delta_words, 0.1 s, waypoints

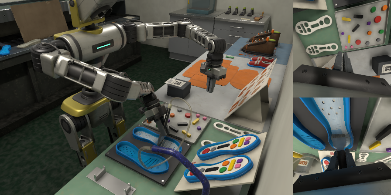R 80 637 774, 41 77 -49, 50 26 82, 21. L 293 496 912, 0 100 -1, -54 1 84, 5. Base. Camera 1512, 0 51 86, 100 1 0

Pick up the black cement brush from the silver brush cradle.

R left 36 down 4 away 28 tipaway 1 tipleft 1 close 21 L left 1 up 1 tipaway 0 open 2 B500500500
